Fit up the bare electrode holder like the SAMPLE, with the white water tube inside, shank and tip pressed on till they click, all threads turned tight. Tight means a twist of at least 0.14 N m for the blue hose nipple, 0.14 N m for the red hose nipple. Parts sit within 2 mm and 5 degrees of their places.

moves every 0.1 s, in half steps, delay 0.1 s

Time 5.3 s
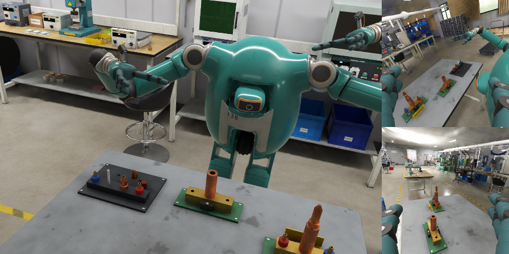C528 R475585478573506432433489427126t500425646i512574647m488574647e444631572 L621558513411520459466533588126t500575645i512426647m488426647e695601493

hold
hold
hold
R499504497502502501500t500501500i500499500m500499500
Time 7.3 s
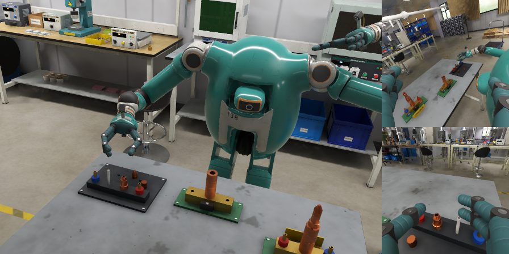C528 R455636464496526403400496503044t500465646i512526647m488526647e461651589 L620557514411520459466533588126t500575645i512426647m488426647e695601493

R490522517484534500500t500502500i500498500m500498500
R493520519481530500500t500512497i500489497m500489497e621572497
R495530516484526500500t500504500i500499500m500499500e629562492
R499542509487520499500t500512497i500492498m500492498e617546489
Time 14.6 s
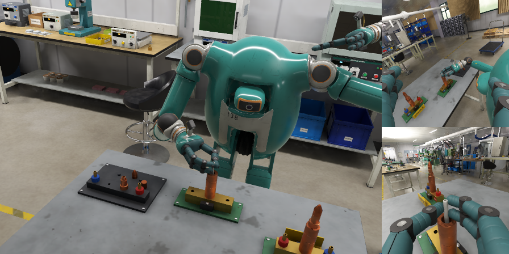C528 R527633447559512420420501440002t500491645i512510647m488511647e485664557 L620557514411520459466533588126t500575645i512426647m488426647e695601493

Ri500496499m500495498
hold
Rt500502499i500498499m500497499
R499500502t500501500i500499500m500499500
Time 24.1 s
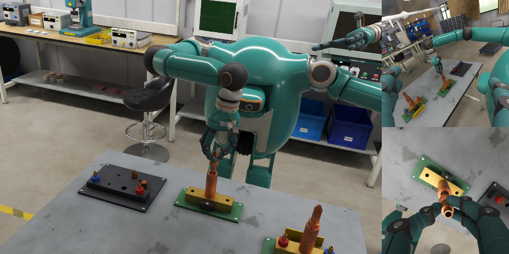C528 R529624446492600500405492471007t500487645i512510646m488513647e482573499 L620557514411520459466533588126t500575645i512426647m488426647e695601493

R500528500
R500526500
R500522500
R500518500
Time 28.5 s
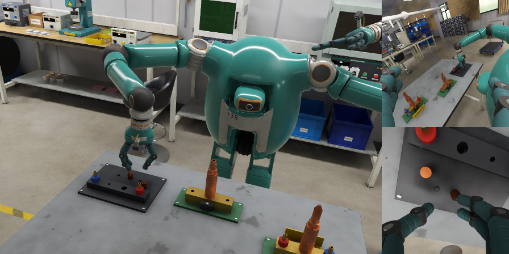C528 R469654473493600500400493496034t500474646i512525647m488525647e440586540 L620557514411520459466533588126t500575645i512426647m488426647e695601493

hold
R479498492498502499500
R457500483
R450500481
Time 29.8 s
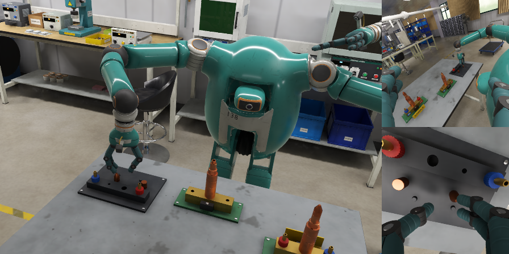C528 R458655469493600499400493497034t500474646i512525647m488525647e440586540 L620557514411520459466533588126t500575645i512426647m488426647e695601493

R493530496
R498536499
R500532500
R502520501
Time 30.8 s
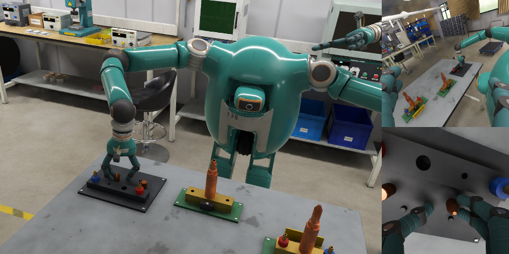C528 R456662468493600499400493497033t500475646i512524647m488525647e441590539 L620557514411520459466533588126t500575645i512426647m488426647e695601493

Rt500505500i500494500m500495500
Rt500505500i500494500m500495500
Rt500505500i500494500m500495500
Rt500505500i500494500m500495500
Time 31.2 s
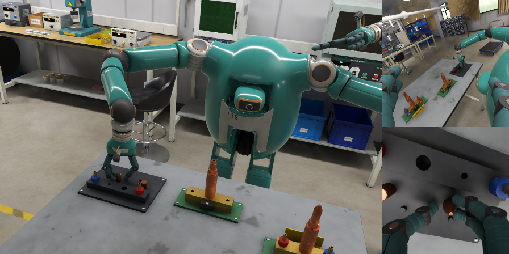C528 R456662468493600499400493497019t500482646i512518647m488519647e441590539 L620557514411520459466533588126t500575645i512426647m488426647e695601493

Rt500505500i500494500m500495500
Rt500505500i500494500m500494500
Rt500503499i500497499m500497499
Rt500509496i500493497m500493497
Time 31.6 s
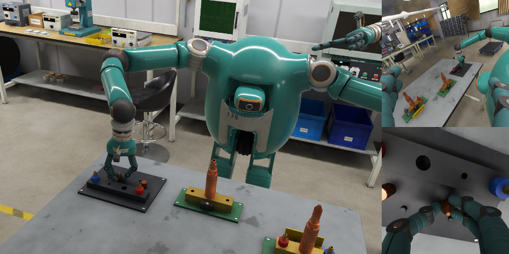C528 R456662468493600499400493497011t500486646i512513648m488515647e441590539 L620557514411520459466533588126t500575645i512426647m488426647e695601493

Rt500515492i500489494m500489495
R500496500t500517492i500488494m500488495
R500470500t500517492i500487494m500487495
R504440498t500516493i500487495
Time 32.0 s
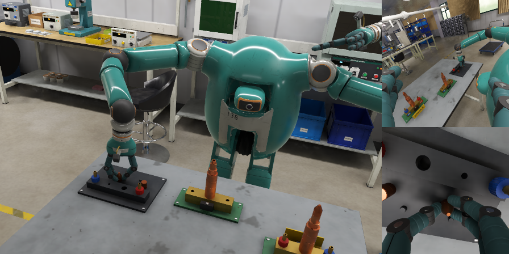C528 R456662468493600499400493497008t500487645i512511646m488514647e441590539 L620557514411520459466533588126t500575645i512426647m488426647e695601493

R518422494
R535418489
R562430479
R587444473
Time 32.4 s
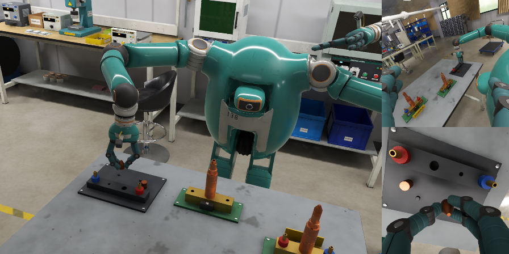C528 R460647467493600499400493497008t500487645i512511647m488513647e441584538 L620557514411520459466533588126t500575645i512426647m488426647e695601493

R599452469
R599456469e540480438
R600458470
R601456468
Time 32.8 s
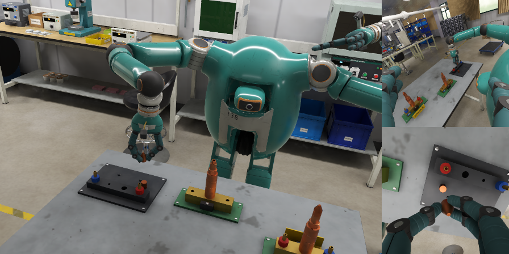C528 R479636461493600499400493497008t500487645i512511647m488513647e448580527 L620558513411520459466533588126t500575645i512426647m488426647e695601493

R600458467
R599458469500498500500
R599456469
R600458470
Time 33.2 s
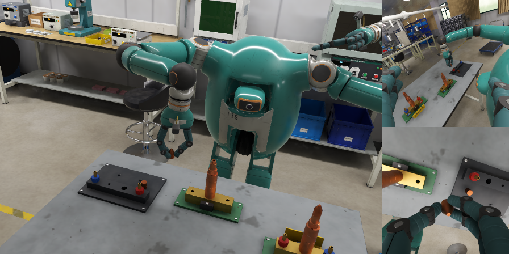C528 R501627454493600499400493497008t500487645i512511647m488513647e460576514 L620557514411520459466533588126t500575645i512426647m488426647e695601493

R598464471
R590472471
R573490477
R553506483
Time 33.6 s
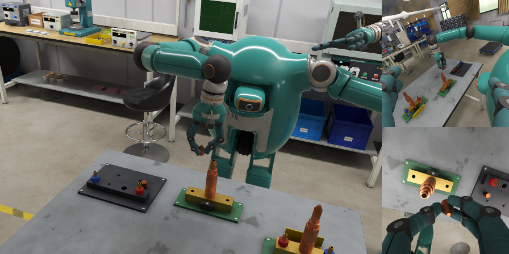C528 R522619448493600500400493496008t500487645i512511647m488513647e476572503 L620557514411520459466533588126t500575645i512426647m488426647e695601493

R527508491
hold
R500500500
hold
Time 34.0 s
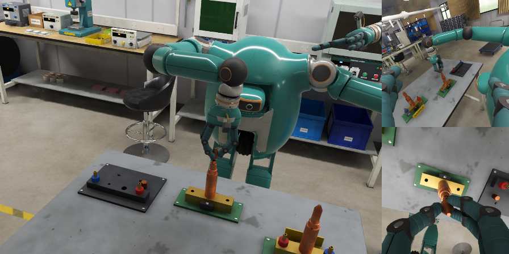C528 R529620446493600499400493496008t500487645i512511647m488513647e482572500 L620557514411520459466533588126t500575645i512426647m488426647e695601493

R500502500
R500506500
R497512501
R497514501
R500512500
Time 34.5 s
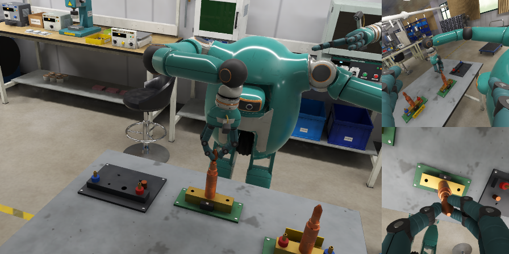C528 R529621446493600499400493496008t500487645i512511647m488513647e482573500 L620557514411520459466533588126t500575645i512426647m488426647e695601493

R500510500
R500508500
R500508500
hold
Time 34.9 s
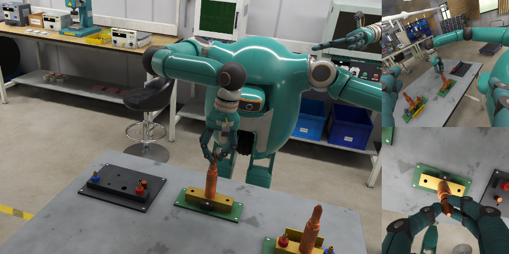C528 R529623446493600499400493496008t500488645i512511647m488513647e481574500 L620557514411520459466533588126t500575645i512426647m488426647e695601493

hold
hold
R500512500t500522488i500483492m500481491
R500520500t500524487i500481491m500479490
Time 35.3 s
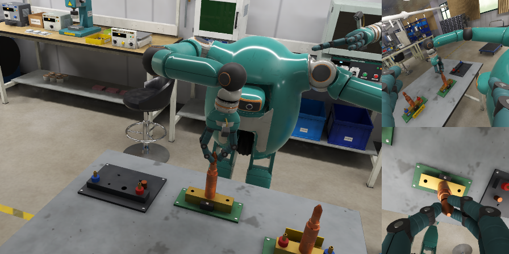C528 R529623446493600499400493496007t500488645i512511646m488513647e481574500 L620558514411520459466533588126t500575645i512426647m488426647e695601493

R500526500t500524487i500481491
R498528499
R497526501503500499500
R497522501m500479491
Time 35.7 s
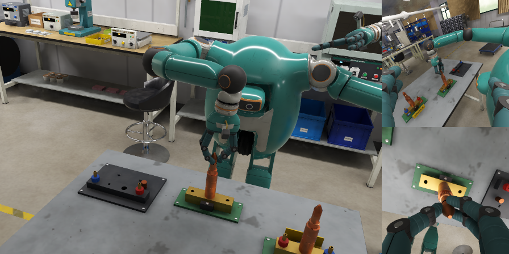C528 R529625446493600499400493496005t500489644i512509645m488514646e481575499 L620558514411520459466533588126t500575645i512426647m488426647e695601493

hold
hold
R497524501t500524487i500482492
R497528501
R496532502
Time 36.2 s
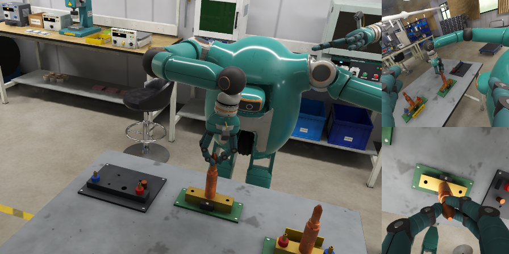C528 R529626445493600499400493497005t500489644i512508645m488514646e481576499 L620558514411520459466533588126t500575645i512426647m488426647e695601493

R498532503
R498532503
hold
hold
R498536503t500530481i500479490m500473487
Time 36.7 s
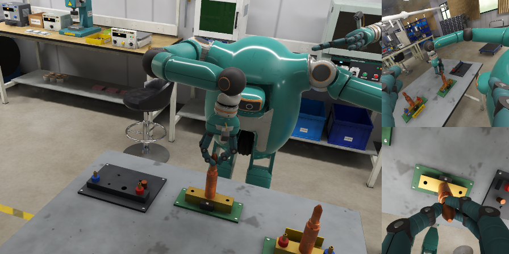C528 R529626445493600498400493497005t500489644i512507644m488514646e481576499 L620558514411520459466533588126t500575645i512426647m488426647e695601493

R498540503t500531480i500477489m500472486
R498544503
R498546503t500531480
R498548503
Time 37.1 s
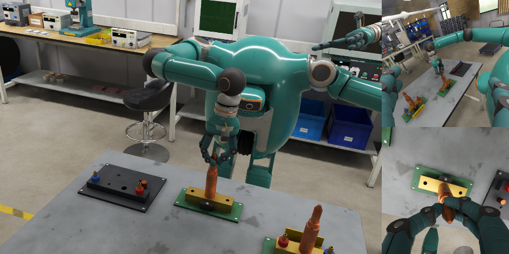C528 R529627445493600498400493497004t500489644i512507642m488514646e481576500 L620558514411520459466533588126t500575645i512426647m488426647e695601493

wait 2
R498552503t500532479m500471485
R498556503i500477490m500470485
hold
R499502495500500500500 L500500493
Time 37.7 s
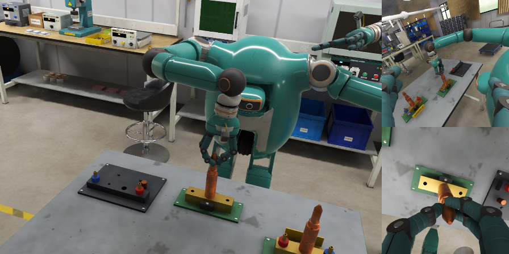C528 R529627445493600497400493497004t500490644i512507641m488514646e481576499 L620558514411520459466533588126t500575645i512426647m488426647e695601493

hold
L499498497
Ri500498501m500463480
Rt500528482i500494497m500465481
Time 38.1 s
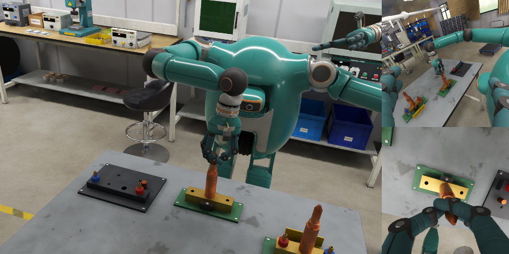C528 R530627446493600497400493497000t500493642i512492637m488517648e481576499 L621557514411519459466534588126t500575645i512426647m488426647e695601493

R498502499
hold
hold
hold
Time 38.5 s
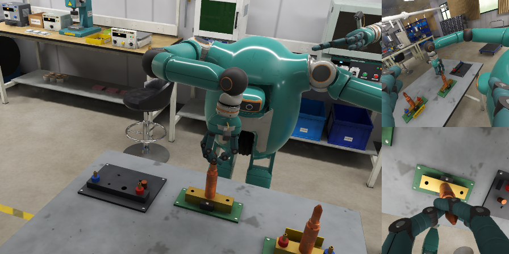C528 R530626446493600497400493497000t500493642i512492638m488517648e481576499 L620557514411519459466534588126t500575645i512426647m488426647e695601493

R500500500
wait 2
Rt500527482i500495496
Rt500521487i500496497m500470486
R495504497t500507496i500499499m500488496
R490506494t500497500i500502500m500501500
R490508494t500496500i500505501m500502500
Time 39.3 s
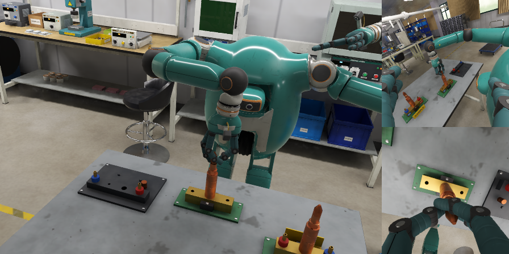C528 R530626446493600497400493497000t500493643i512492638m488518648e481576499 L620557514411519459466534588126t500575645i512426647m488426647e695601493

R491508495t500496500i500507501m500503500
Rt500495500i500509501m500504499
Rt500485502i500526507m500510499
Rt500484503i500530509m500507499
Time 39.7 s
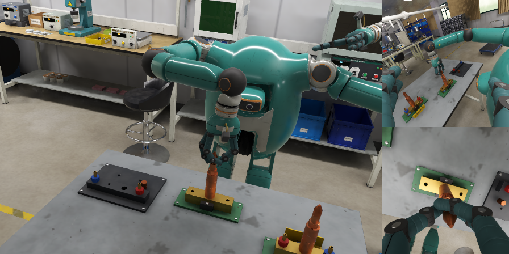C528 R529627445493600497400493497001t500489642i512493636m488521648e481576500 L620558513411520459466533588126t500575645i512426647m488426647e695601493

Rt500487502i500525507m500503499
Rt500494501i500515504
Rt500498501m500498500
R500502500
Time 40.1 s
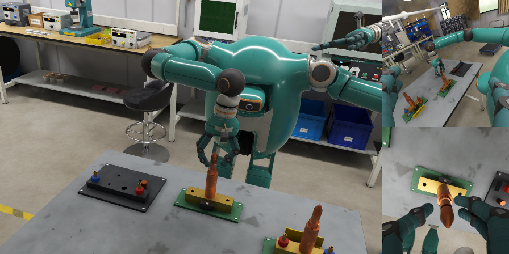C528 R529627445493600497400493497034t500473645i512523645m488526647e481576500 L620558513411520459466533588126t500575645i512426647m488426647e695601493

R498502499m500499500
hold
R498502499t500501500
hold
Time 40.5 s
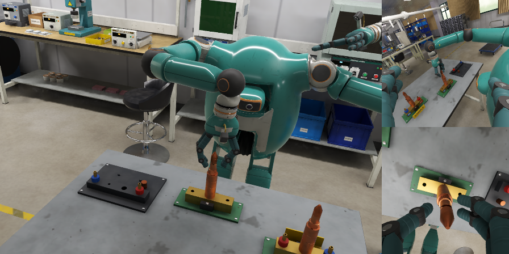C528 R528627445493600497400493497035t500473646i512526647m488525647e481576500 L620558513411520459466533588126t500575645i512426647m488426647e695601493

Rt500501500i500499501
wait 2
R501488503503500499500t500503500i500497500m500497500
R501476505t500505500i500494500m500495500
R503470507t500505500m500495500
R502472508503500499500t500505500i500494500m500495500
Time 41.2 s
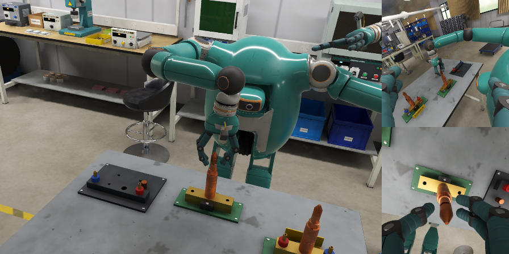C528 R529625445493600498400493497030t500476646i512523647m488523647e481575500 L620558513411520459466533588126t500575645i512426647m488426647e695601493

R501472505t500505500i500494500m500495500
R502476504t500505500i500494500m500495500
R501486503t500505500i500494500m500495500
Rt500505500i500494500m500495500
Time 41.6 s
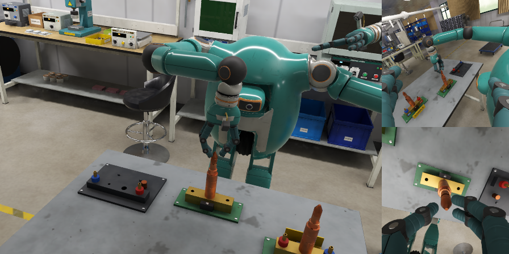C528 R529619446494600499400494497018t500482645i512516647m488517647e481572500 L620558513411520459466533588126t500575645i512426647m488426647e695601493

Rt500505500m500495500
Rt500503500i500499500m500498500
Rt500509496i500492497m500493497
Rt500502500i500499500m500497500
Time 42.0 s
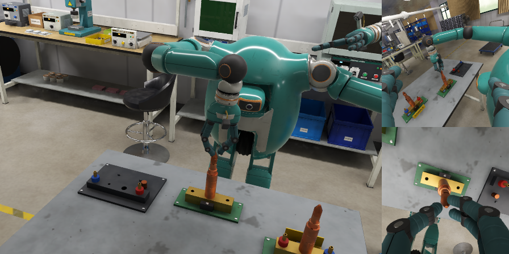C528 R529618447494600499400494497007t500487645i512511647m488512647e481572500 L620558513411520459466533588126t500575645i512426647m488426647e695601493

Rt500508497i500492497m500493498
Rt500514493i500488494m500489495
Rt500498502i500502501m500501501
R502506501501500498500t500494503
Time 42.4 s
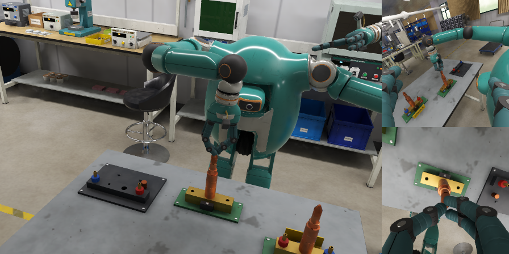C528 R529618447494600499400494497000t500495643i512504644m488505644e481572500 L620558513411520459466533588126t500575645i512426647m488426647e695601493

R503510499
R501510498
R501508498
R499510497i500502501
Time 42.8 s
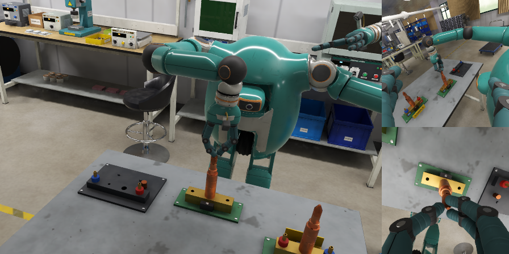C528 R529619446494600500400494497001t500490645i512508646m488509646e481572500 L620558513411520459466533588126t500575645i512426647m488426647e695601493

R499510495i500503501m500501500
R499512495
R499514497m500502501
Ri500504501
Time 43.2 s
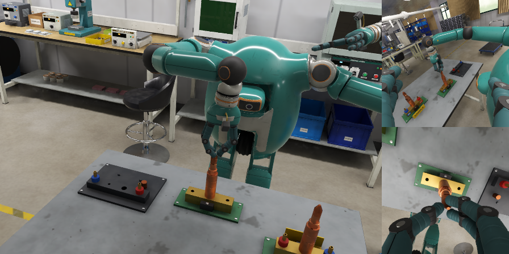C528 R529619446494600500400494497002t500489645i512508646m488509646e482573500 L620558514411520459466533588126t500575645i512426647m488426647e695602493

hold
R501512498
Rm500501502
hold
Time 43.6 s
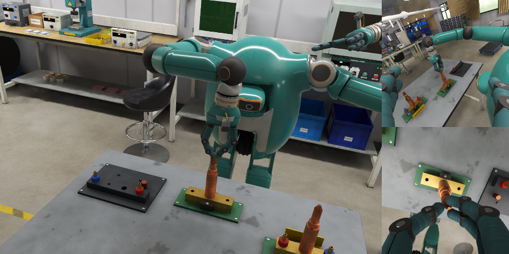C528 R529620446494600500400494497003t500489645i512509646m488510646e482573500 L620558514411520459466533588126t500575645i512426647m488426647e695602493

R502510497i500503502
R502508497i500503502
R504508498
R503508495m500499501
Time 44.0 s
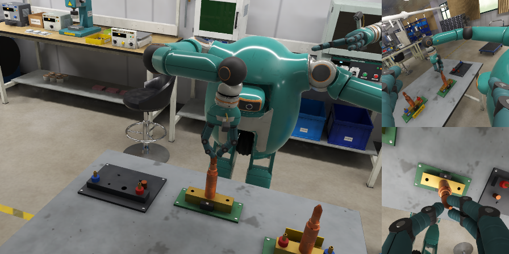C528 R529620446494600500400494497004t500489645i512510647m488511647e482573500 L620558514411520459466533588126t500575645i512426647m488426647e695602493

hold
R502508497i500501501m500497500
hold
Rm500496499
Rt500496500i500504500m500500499
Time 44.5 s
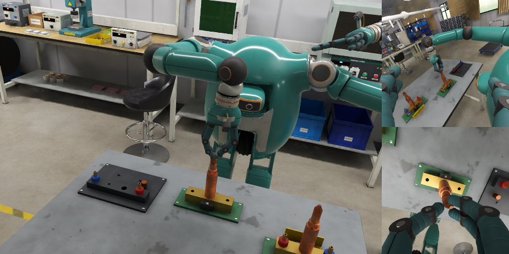C528 R529619446494600500400494497005t500489646i512511648m488512648e482572499 L620558514411520459466533588126t500575645i512426647m488426647e695601493

R501504498t500488500i500513499m500510499
R500500500t500487500i500517499m500513498
R499496502499500497500i500511499m500513499
R499494502500500496500i500503500m500506500
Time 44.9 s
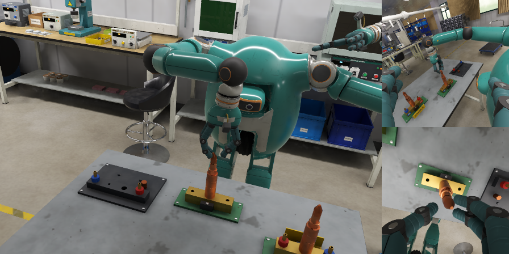C528 R529620446494600500400494497026t500479646i512523647m488520646e482573499 L620558513411520459466533588126t500575645i512426647m488426647e695601493

R497498501500500493500m500501500
R496502500501500491500i500498500
R496506500501500491500
R497510498500500493500m500499500
